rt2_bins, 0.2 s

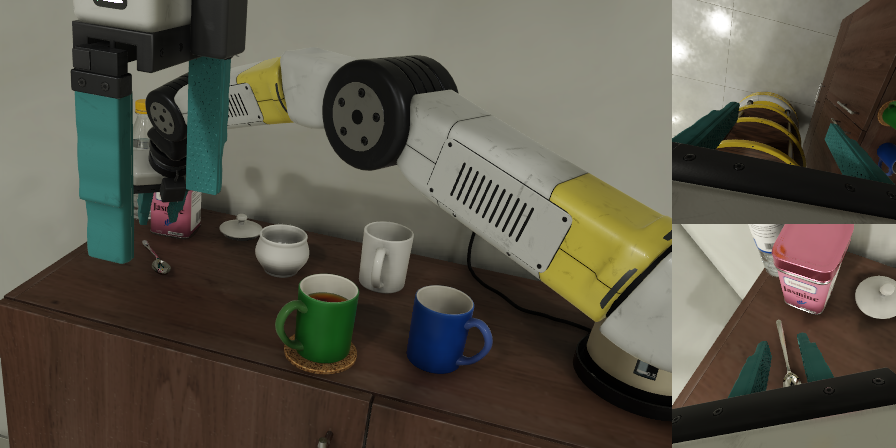R 814 -609 902, 37 -42 -83, -75 -66 0, 36. L 510 -57 1185, 0 0 -100, 0 -100 0, 110. Camera 309 318 1363, 20 -89 -40, -96 -27 11

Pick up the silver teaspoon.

0 133 126 110 128 128 130 173 128 128 128 128 128 128 0
